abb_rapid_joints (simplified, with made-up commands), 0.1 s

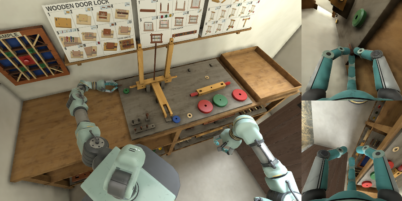R joints 97 45 -80 106 143 -128 63, 475 -229 986, 1 0 -100, 72 70 0, 28, tips 0 -22 147, 19 11 146, -19 11 146. L joints 60 70 -109 33 -1 88 94, 499 615 831, 77 -56 -32, -64 -61 -48, 10, tips 0 14 145, 11 -7 144, -10 -6 144. Torso joints 299. Base. Camera 34 -72 1780, 46 33 -83, 60 -80 2
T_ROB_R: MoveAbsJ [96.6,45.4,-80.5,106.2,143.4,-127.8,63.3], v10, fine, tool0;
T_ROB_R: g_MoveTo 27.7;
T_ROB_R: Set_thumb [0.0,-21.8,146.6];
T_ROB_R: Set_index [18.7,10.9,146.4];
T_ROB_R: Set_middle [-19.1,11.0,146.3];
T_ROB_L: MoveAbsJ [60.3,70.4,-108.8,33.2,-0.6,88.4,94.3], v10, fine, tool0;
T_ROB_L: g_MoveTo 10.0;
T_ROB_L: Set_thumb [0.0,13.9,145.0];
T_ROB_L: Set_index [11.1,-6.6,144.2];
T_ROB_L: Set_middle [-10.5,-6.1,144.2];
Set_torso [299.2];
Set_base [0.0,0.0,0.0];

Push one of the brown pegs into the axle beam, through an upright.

T_ROB_R: g_MoveTo 28.2;
T_ROB_R: Set_thumb [0.0,-21.8,146.3];
T_ROB_R: Set_index [19.0,11.5,146.4];
T_ROB_R: Set_middle [-19.3,11.2,146.4];
T_ROB_L: MoveAbsJ [60.1,70.2,-108.8,32.8,-0.7,88.7,94.3], v20, fine, tool0;
T_ROB_L: g_MoveTo 0.0;
T_ROB_L: Set_thumb [0.0,9.8,143.1];
T_ROB_L: Set_index [5.9,-3.3,141.4];
T_ROB_L: Set_middle [-5.4,-2.2,141.2];
Set_base [0.1,-0.1,0.0];
